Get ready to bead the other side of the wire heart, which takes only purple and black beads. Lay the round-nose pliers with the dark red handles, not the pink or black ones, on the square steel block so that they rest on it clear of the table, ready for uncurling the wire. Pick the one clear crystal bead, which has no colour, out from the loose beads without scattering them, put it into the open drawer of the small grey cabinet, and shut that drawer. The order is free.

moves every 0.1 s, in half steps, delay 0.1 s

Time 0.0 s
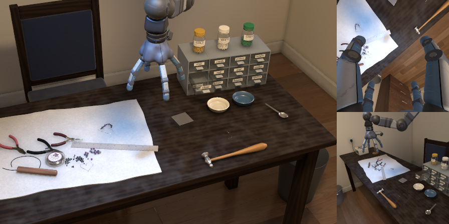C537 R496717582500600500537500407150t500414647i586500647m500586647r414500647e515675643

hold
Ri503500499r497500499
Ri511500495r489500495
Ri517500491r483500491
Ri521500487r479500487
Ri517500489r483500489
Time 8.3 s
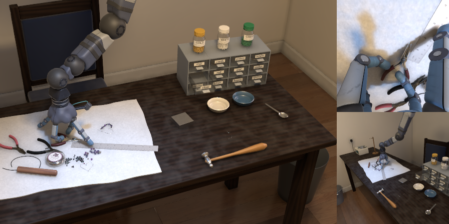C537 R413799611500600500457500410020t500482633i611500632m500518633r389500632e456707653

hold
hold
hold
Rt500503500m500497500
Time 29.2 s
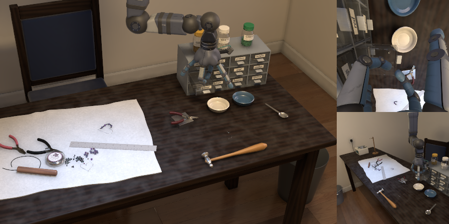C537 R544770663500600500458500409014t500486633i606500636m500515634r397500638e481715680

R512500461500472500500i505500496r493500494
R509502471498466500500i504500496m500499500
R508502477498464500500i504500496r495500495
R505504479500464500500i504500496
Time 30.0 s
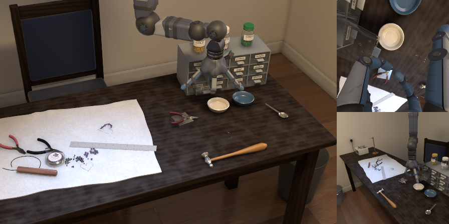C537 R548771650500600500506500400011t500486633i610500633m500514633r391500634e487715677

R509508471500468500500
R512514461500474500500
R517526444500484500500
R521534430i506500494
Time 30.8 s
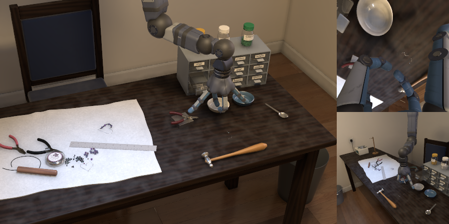C537 R554779631500600501529500404011t500486633i611500632m500514633r390500634e498713669

hold
R500500500
Ri502500498r496500496
Rt500487508m500513508
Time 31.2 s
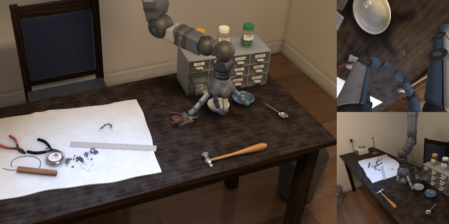C537 R554779631500600500529500404011t500486633i610500633m500514633r390500634e498713669

Rt500454515i503500497m500546516
Rt500425506i505500495m500580506r495500495
Rt500424491m500582491
Rt500445481m500557482
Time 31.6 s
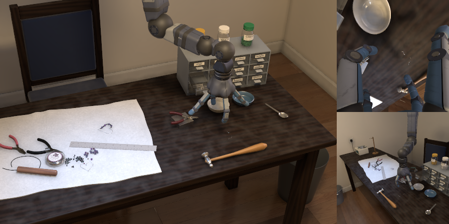C537 R554779631500600500529500404150t500406639i610500634m500595642r390500633e498713669

Rt500472484m500530483
Rt500488491
Rm500506495
R500502502
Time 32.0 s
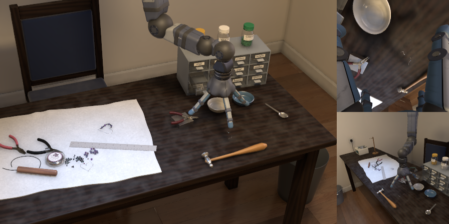C537 R554779631500600500529500404150t500387627i610500633m500614629r390500633e498713669

R496508512
R492516523
R491518531
R491516533
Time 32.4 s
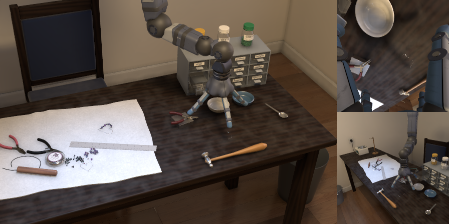C537 R552782636500600500528500404150t500387627i610500633m500614629r390500633e496714671

R490510537
R487510544
R484512548
R485512546
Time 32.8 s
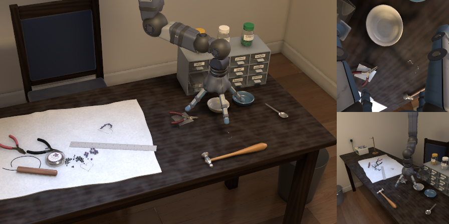C537 R550783643500600501529501404150t500387627i610500633m500614629r390500633e492715675

R485512542
R488512537
R489512533
R489512533
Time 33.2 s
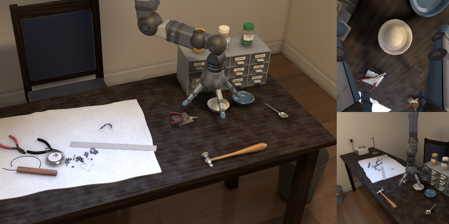C537 R548783651500600501529501404150t500387627i610500633m500614629r390500633e487715678

R489512533
R489512533496500499500
R487512530t500499499
R489512529
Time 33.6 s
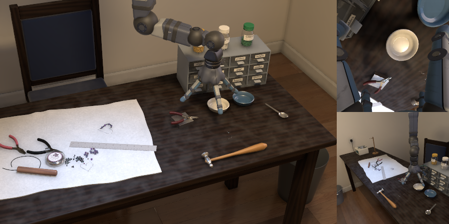C537 R546783658499600501529501404150t500387627i610500633m500614629r390500633e483715679

R491512519
hold
Rt500498499
Rt500499500
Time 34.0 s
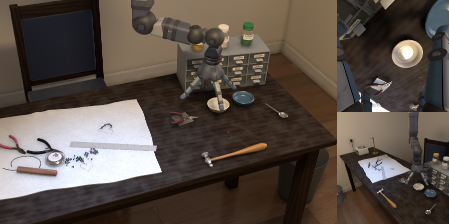C537 R546783663498600502537502407150t500387627i610500633m500614629r390500633e483715679

hold
hold
hold
hold
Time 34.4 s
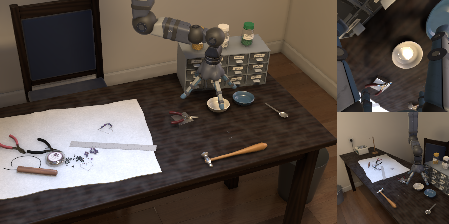C537 R546783663497600502538502407150t500386627i610500633m500614629r390500633e483715679

hold
Rt500501500
hold
hold
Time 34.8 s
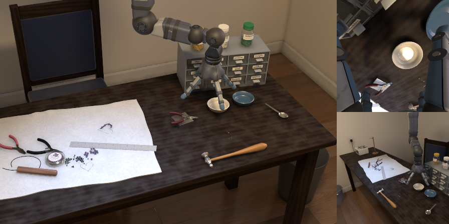C537 R546783664497600502538503408150t500387627i610500633m500614629r390500633e483715679

hold
hold
Rt500499500
hold
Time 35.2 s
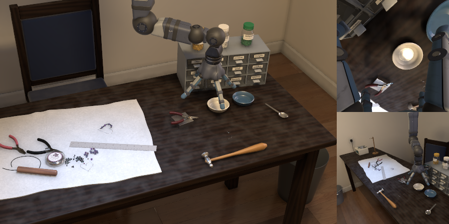C537 R546783664497600502539503408150t500387627i610500633m500614629r390500633e483715679

hold
hold
hold
hold
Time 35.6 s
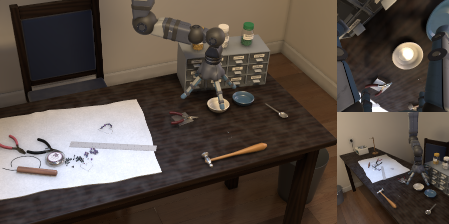C537 R546783664497600502538503407150t500386627i610500633m500614629r390500633e483715679

R487500478t500501501
R484492483
R486486484
R493480481
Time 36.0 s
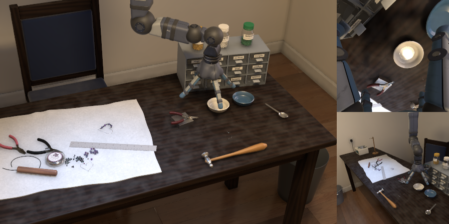C537 R544782663499600501531502405150t500387627i610500633m500614629r390500633e481715680

R506476473
R515476460
R519470446
R517466446
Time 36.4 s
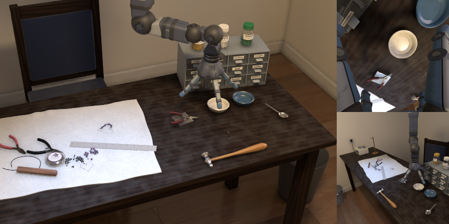C537 R546776654500600500528500404150t500387627i610500633m500614629r390500633e484715679

R513472458
R508480473
R504490486
R503496494
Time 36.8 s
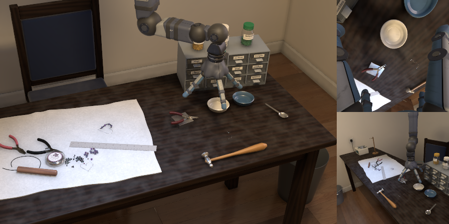C537 R548771647500600500529500404150t500387627i610500633m500614629r390500633e488715677

hold
hold
hold
hold
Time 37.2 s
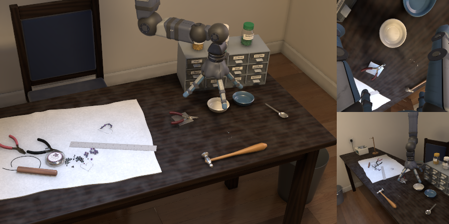C537 R549771647500600500529500404150t500387627i610500633m500614629r390500633e488715676

R500500500
hold
hold
hold
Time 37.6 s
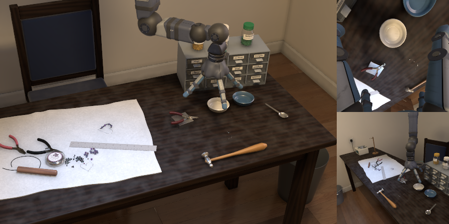C537 R549771647500600500529500404150t500387627i610500633m500614629r390500633e488715676

hold
hold
hold
hold
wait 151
done
